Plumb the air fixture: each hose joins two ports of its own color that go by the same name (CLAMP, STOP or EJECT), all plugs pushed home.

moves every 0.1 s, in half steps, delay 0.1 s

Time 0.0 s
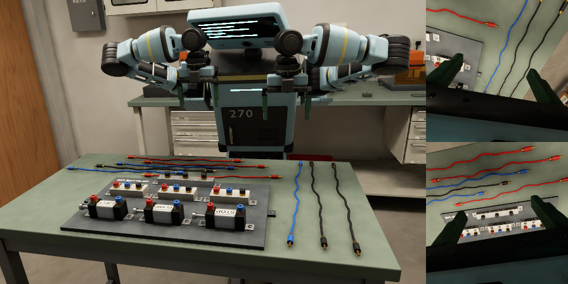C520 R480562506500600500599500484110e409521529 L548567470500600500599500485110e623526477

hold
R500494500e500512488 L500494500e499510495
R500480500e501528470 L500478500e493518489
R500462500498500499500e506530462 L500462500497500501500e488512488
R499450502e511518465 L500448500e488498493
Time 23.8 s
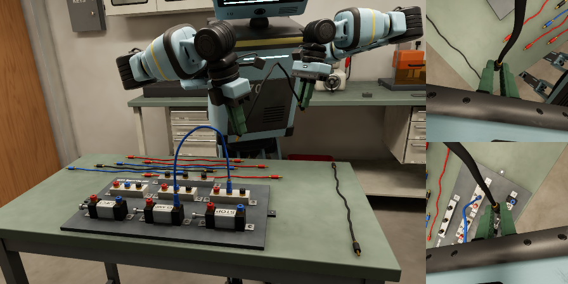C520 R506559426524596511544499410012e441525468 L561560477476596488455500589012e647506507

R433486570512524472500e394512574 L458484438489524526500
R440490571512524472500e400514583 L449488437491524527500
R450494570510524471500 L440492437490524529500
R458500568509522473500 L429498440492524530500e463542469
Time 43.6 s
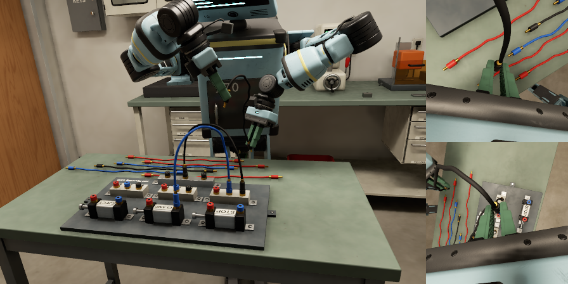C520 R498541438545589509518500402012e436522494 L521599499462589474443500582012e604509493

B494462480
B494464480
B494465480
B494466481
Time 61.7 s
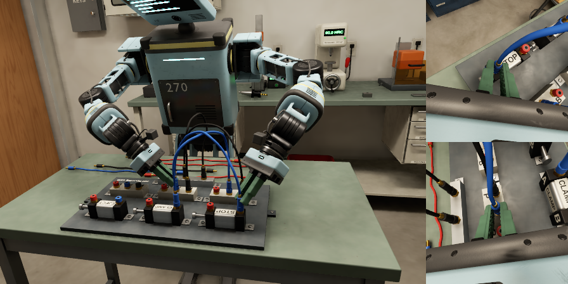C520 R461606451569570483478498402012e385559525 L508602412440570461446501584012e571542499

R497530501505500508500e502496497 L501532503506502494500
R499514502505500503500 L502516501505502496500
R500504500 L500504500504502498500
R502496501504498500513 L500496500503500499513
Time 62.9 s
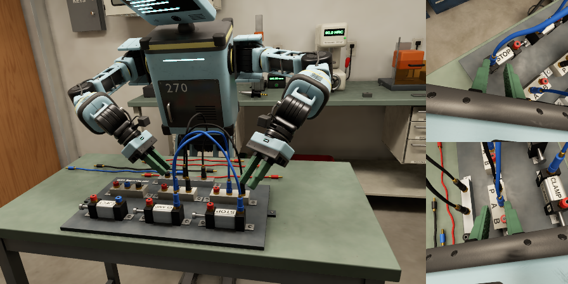C520 R454596454566573485478500403025e376553526 L513591418442573464448501586025e579535503

R458476559507498532500 L511480569516520472500e511452509
R459484562509500533505 L510488573516520470505
R457492565509500533500 L508496577514520469500
R459496566510500531500 L505500577514520469500
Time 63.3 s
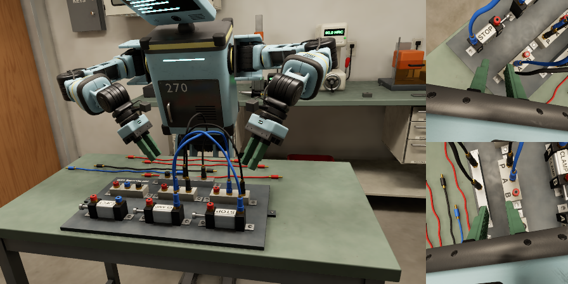C520 R445590467547587489478499403030e367541528 L515586433455587480461501592030e582525506

R459500566510500531500 L503504578512520468500
R460502567509498533500 L501508577509520468500
R459506569509498533500 L500512579509520468500
R462508568507500532500 L501512577509518468500e489476496
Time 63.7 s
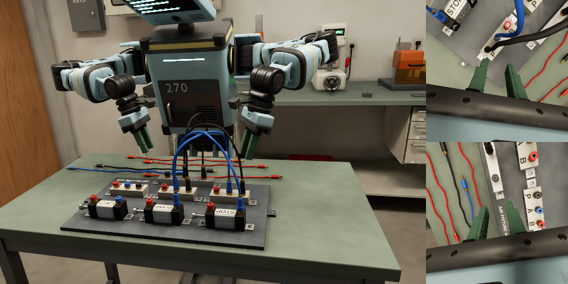C520 R436590482525597494478500402030e362533531 L515587450474596492475501597030e583519507

R462510568507500532500e492468505 L501514577508518467500e485474494
R462510568510498531500 L501514577506520466500
R462512568510500531500 L500516579506520466500
R463514567509500533500 L498518578503518467500
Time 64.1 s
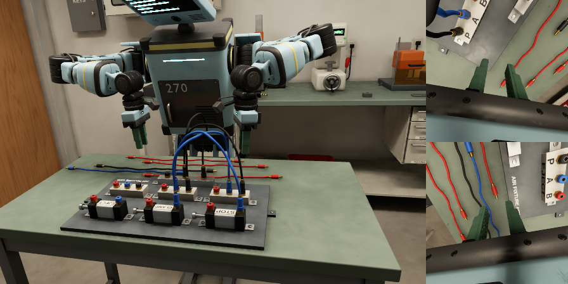C520 R428591496502600499478500402030e360526532 L515589466498600499489501599030e580514506

R463516567509500533500 L501522577502518469500
R465516568509500533500 L499520576502520469500e455484478
R465516568507500532500 L499522576500518468500
R463518567507500532500 L498522575499518467500
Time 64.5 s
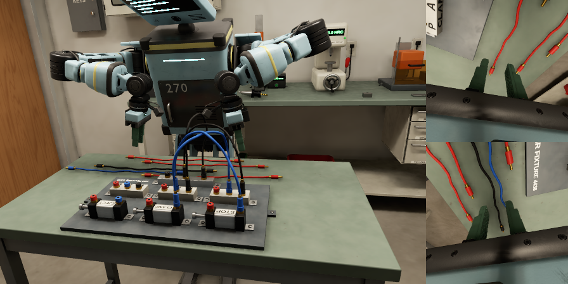C520 R420594511478597504478499402030e361524531 L515593483522598499503500600030e574511502

R463520567510500531500 L499526576499518467500
R466520566510500531500 L498526575496520467500
R466522566509500533500 L499526573496520467500e403506468
R466524566507500532500 L499528573495518469500
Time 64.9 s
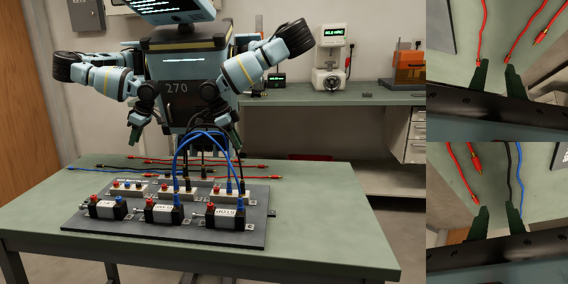C520 R412599525456589510478500403030e364524529 L514599499544589492518501598030e559511495

R467528564508500530500e535510479 L499530573493518468500
R470530563508500530500e550500474 L498534571492518470500
R475530550507500527500e549508476 L497534556492516474500
R483528537506500522500 L497532540493512480500
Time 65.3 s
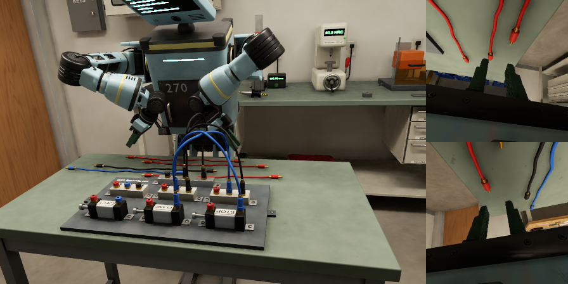C520 R405604539437576514478499402030e372526524 L514605514562576479531500595030e534517490

R491518520505500512500 L498520522497506489500
hold
R500502500500500500500 L502500501500500500500
R502502501
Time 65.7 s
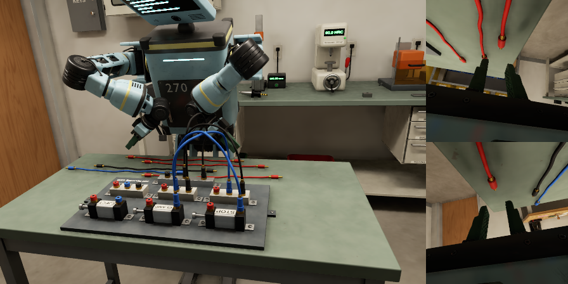C520 R403607542431571515478500402030e377529522 L514608518566571475535500594030e522523489

hold
R500504500500500500494 L498502499500500500494
R498528499 L500514500500492500500
R496550500500502500500 L500526500501484498500
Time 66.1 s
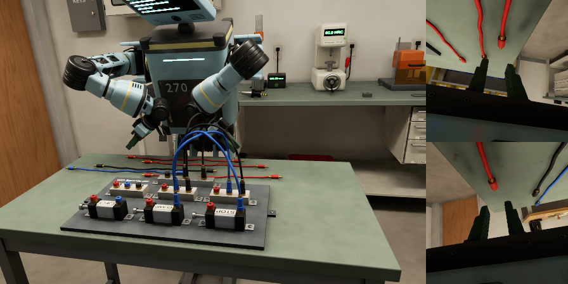C520 R403608542431571515478500402024e377530522 L514609518566571475535501594024e522523490

R496538500 L500532500501480498500
R498516499 L500532500500482500500
R500514500 L499532502501488503500
R501524503 L499530502
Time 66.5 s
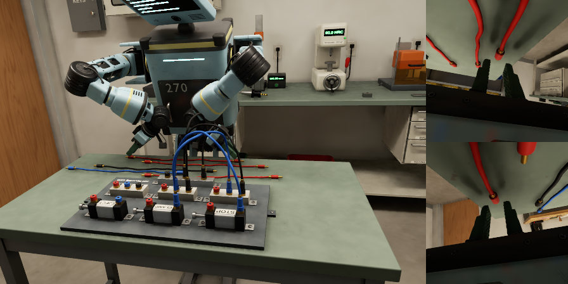C520 R402615542431570516477500403024e377535522 L514616518569570484522500598024e523529489

R502524501 L500524500500500500500
R500518500 L500516500
L500508500
L500504500
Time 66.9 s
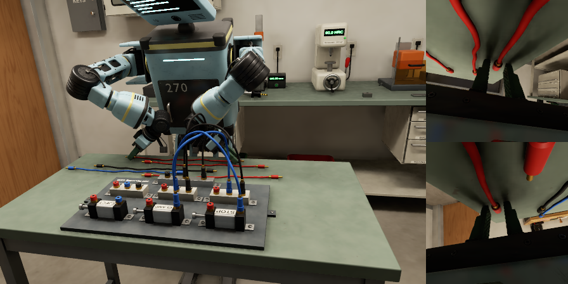C520 R402620542431570516477500403024e378538522 L514620518569571485521500598024e523533489

R500502500
R500502500501500498476 L500502500500500500476
hold
hold
hold
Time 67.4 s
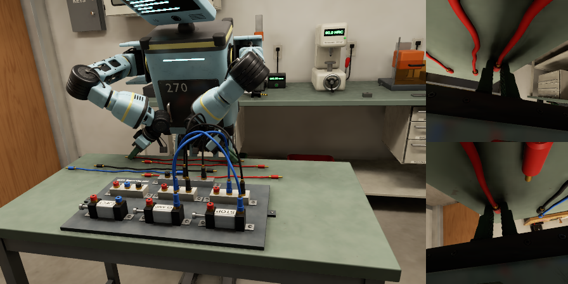C520 R402620542431571516477500403012e378538522 L514620518569570485521500598012e522533489

R502490489499500497500 L498490487501498503500
R501470466498500492500 L494470466502496508500
R503450444497500485500 L494450448503492518500
R506440431495500476500 L495438437504488525500
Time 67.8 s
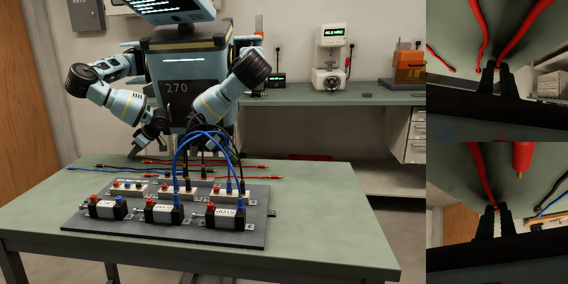C520 R403617539433573515478500403012e376535522 L513617515568572486520500598012e526529489

R509434426494500471500 L497432433504486528500
R510432424492500470500 L497430433505486531500
R511434425492500470500 L500432433503484530500e599444528
R514432425492500470500 L501432431502484532500
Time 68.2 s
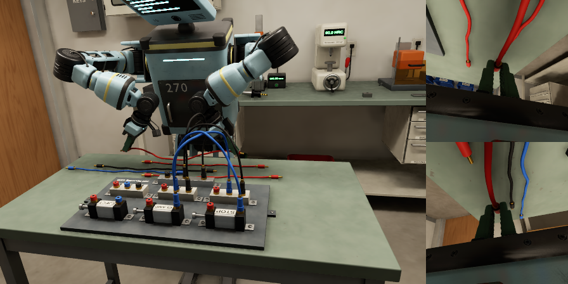C520 R404603524449585512477500403012e365522529 L512603501552585495510500600012e547515491

R517432424492500470500e472462528 L503430432501484531500
R517432424492500470500e479466525 L507428432501486531500
R519434425492500470500 L510430432498486531500
R521436424493500468500 L511432430498484531500
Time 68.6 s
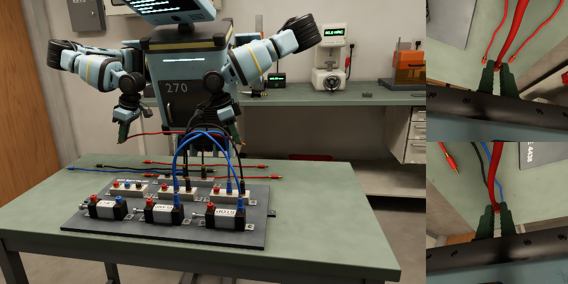C520 R408588507470595507477500403012e359513535 L513588487531595501498500600012e567507499

R525436422493500468500 L512432428498484531500
R528438421492500470500 L511432425498484531500
R531442420492500470500 L512436421495484532500
R536446419493500468500 L511440418493484531500e521502515
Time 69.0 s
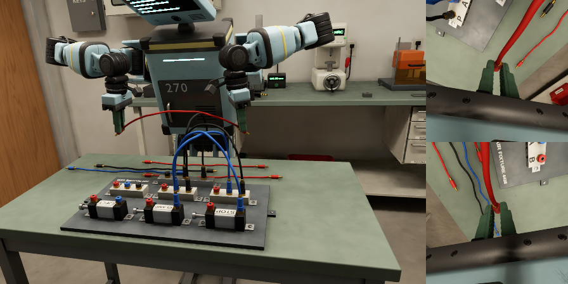C520 R413574491493600502477500403012e357512536 L516573471508600502486499599012e579507507

R542456416493500468500 L505450412493484531500e509498508
R551466417491500467500 L499460407492484533500
R558484418491500467500 L487476404491484532500
R563504424490500469500 L473498403489484531500
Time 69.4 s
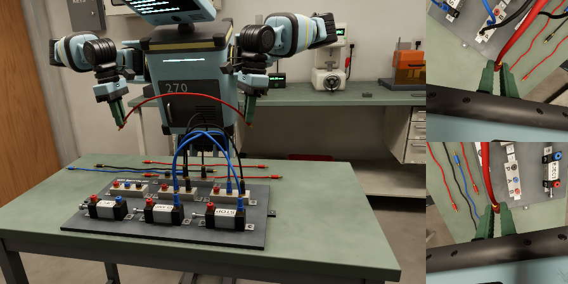C520 R424564471519598496478500403012e365515530 L517561450481598495473499596012e580508507

R565526434492500470500 L461520408489484531500
R562544446493500468500e529548478 L452540416488484532500
R558556460491500467500 L446554426486484531500
R554564471491502467500 L440562437486482531500
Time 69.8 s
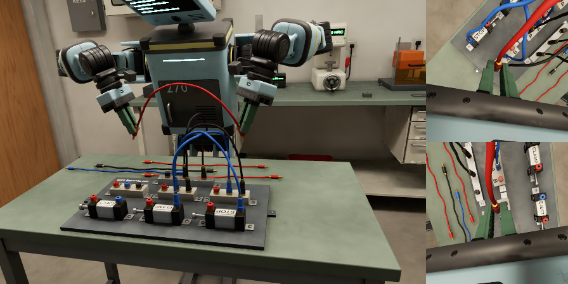C520 R436568458539592492478501402012e371522525 L510565432463592486463500593012e576514503

R550570478491502467500 L436568446487482530500
R545570482493500468500 L436570451486484529500
R539566486494500471500 L441568458485486526500
R531556490494500475500 L449560468487488522500e479542488
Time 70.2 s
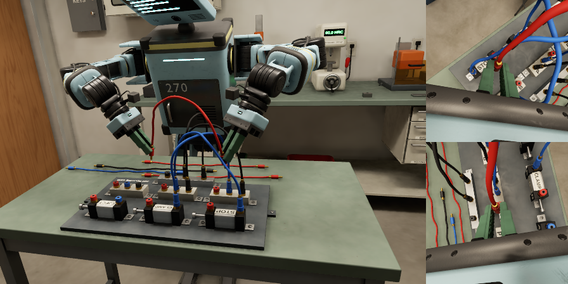C520 R447583453559580487478500402012e373537524 L498579420447580471452500588012e571525498

R521538496496500484500 L465542481491490516500
R510518499498500492500 L482520494496496507500
hold
hold
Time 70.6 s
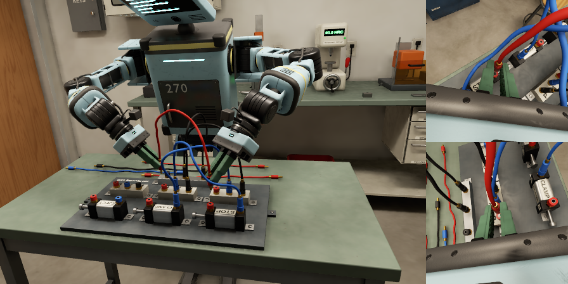C520 R451591451569571485478500402012e374547525 L491587415440571462446500584012e568531496

hold
R500520504 L494522503
R502540508 L491542507
R500546507 L494546506
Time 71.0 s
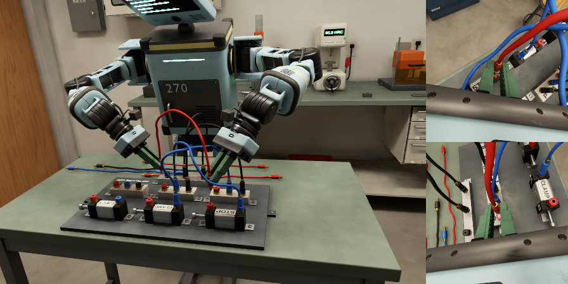C520 R452592452569571485478500402012e374548525 L490589415440571462446500584012e567532496

R501534503 L497536501
R500522500 L498524499
R500516500 L499518502
R500514500 L500514500
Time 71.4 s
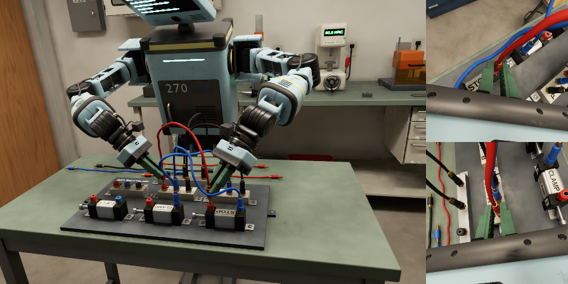C520 R452600453569571485478500402012e375552526 L490597416440571462447500585012e566536496

R500516500 L500518500
R497518501 L498518499
R497520501 L500520500
R497518501
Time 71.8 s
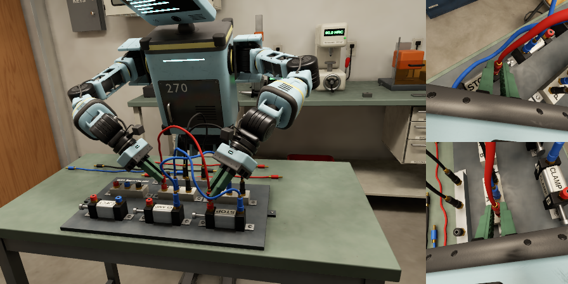C520 R452603453570570484478500402012e375554527 L490599416440570462446500584012e566538496

L500514500
hold
hold
R497526501503500506500 L499526502505500496500
R495540501504500509500 L501540503506500494500
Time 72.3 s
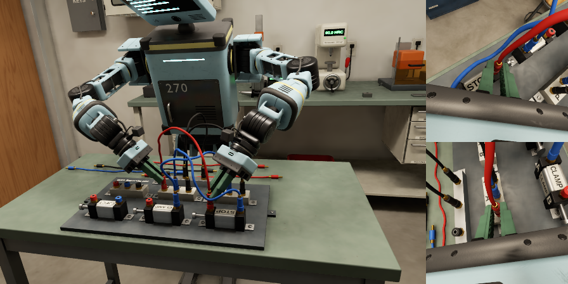C520 R452603453570570484478499402012e375555527 L490600416440570461446500584012e566538496

R495550501504500509500 L500550504507502492500
R494556503506500510500 L500558504508502491500
R494554503 L501554505
L501554505509504489500
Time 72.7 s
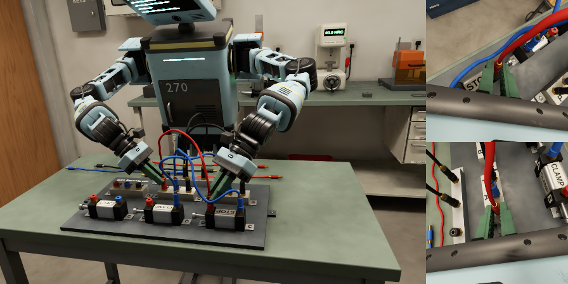C520 R452605453569570483477499403012e376555527 L490601416440570461446501584012e565540496

hold
R494552503506498513500
R494548503 L501550505
R496534502507498509500 L500536504507502492500
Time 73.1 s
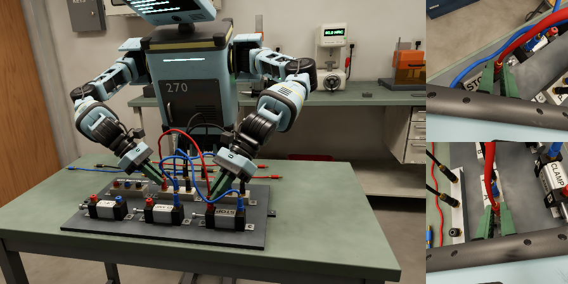C520 R452605453569570483477498403012e376555527 L490601416440570461446501584012e565540496

R497516501504498505500 L499518502505502496500
R499506502503498502500 L497508501504502498500
R500498500503498502513 L498500499504502498513
R500496500
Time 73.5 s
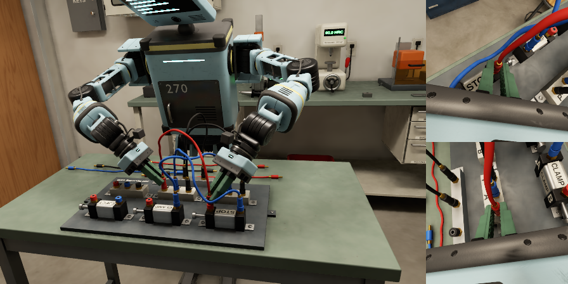C520 R452605453569570484478499403012e375556527 L490601416440570462446500584012e566540496

R497494501 L500496500
R488488505 L509490508
R478480506 L520482514
R473466507501500503500e475470506 L533468522502500497500
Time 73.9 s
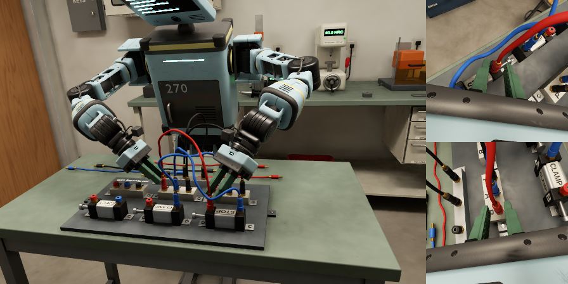C520 R450603453569571484478500402025e374554527 L491599417440571462447500585025e567538496

R472456509503500506500 L543456530504504493500
R471450513504500516500 L549452536509510484500
R469456517507498527500 L549456538514516476500
R470454519507498532500 L550456541516518472500
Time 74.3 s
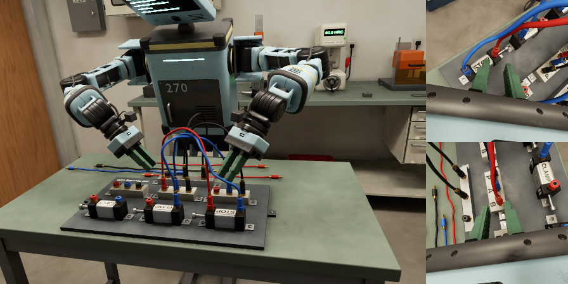C520 R444592455562577486478500402025e369546528 L500589423445577468451501587025e575531500

R470458524509500533505 L550458546516520470505e509454508
R469462528509500533500 L549462550514520469500e510454511
R469464533509498533500 L549466554514520469500e511458513
R470470538507498532500 L549474559512518468500
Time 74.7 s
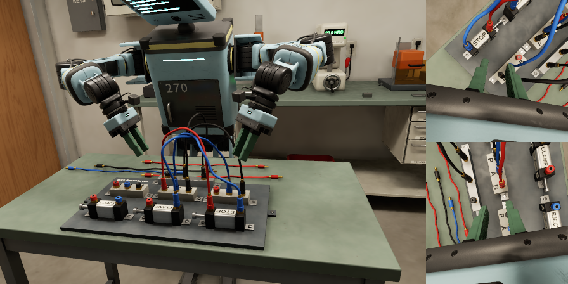C520 R437583461542590490478500402030e368531527 L511580433459590484464501593030e578521503

R473474542508498530500 L548478561512518468500
R473484549510500531500 L548488565510520467500
R475490555509500533500 L543492569508520467500
R476498560507498532500 L539500572508518467500
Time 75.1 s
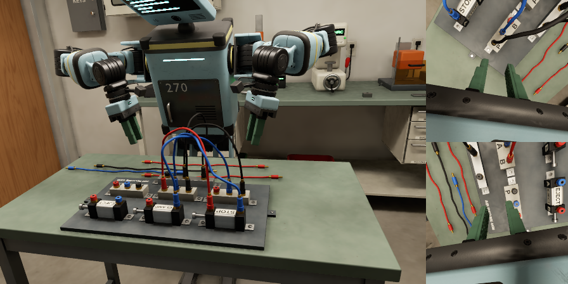C520 R431577470520598496479500402030e367521527 L521575447480598495477500597030e582514507

R477504563507498532500 L538508573508518467500
R480512565507500532500 L534518573506520466500e512484514
R484520567509500533500 L529524573503518467500e505488508
R487526569509498533500e517480494 L525530572503518467500e502492504
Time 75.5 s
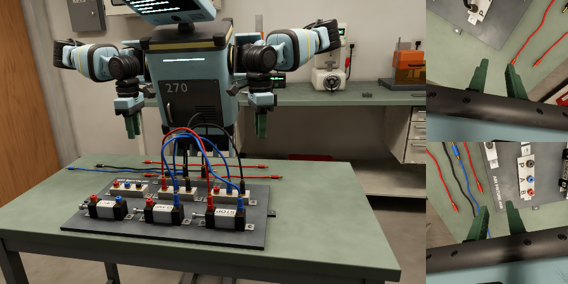C520 R426578484496600500479499402030e367514529 L528577463504600500491500600030e585511510

R489530570507498532500e523482493 L522536573503518467500e498496496
R491534571507500532500 L517538570500518468500e491498492
R492540572509500533500 L513544568499518467500e480500483
R493544570509500533500 L511548564499518467500e469504475
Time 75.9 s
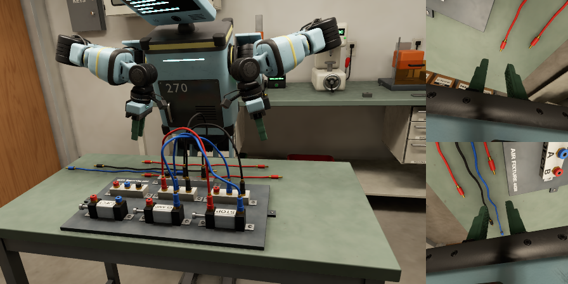C520 R424585499472596505480499402030e372511527 L532585478528596498504500600030e585510510

R495544567508500530500 L509548563498518468500e462502470
R498550566508500530500 L507556562496518467500e449514461
R499550564507498532500 L505556559493520468500e436522455
R499554564507498532500 L502556557495518469500e422530452
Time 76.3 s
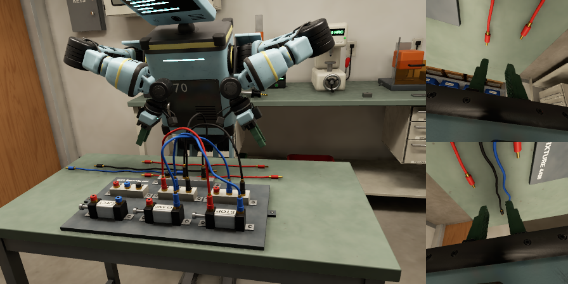C520 R423595514450586510480500402030e381514522 L534595492550586490519501598030e577512504

R501554561508500530500 L502556552494516471500
R501550549505500526500 L499554541493516473500
R503542534504500521500 L498546531493514480500
R503526518503500511500 L497526517497506489500
